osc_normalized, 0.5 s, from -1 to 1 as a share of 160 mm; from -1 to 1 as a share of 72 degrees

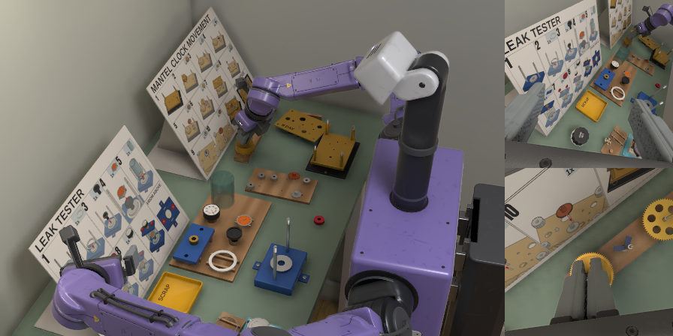R 499 -540 60, 34 -23 -91, -56 -83 0, 6. L 563 193 343, 19 -85 -50, -94 -31 16, 94. Base. Camera 51 1129 1461, 19 -73 -66, -97 -24 0

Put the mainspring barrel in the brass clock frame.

[-0.005, -0.001, 0.248, 0.000, 0.000, 0.000, 1.00, 0.000, 0.000, 0.000, 0.000, 0.000, 0.000, -1.00, 0.000, 0.000, 0.000]
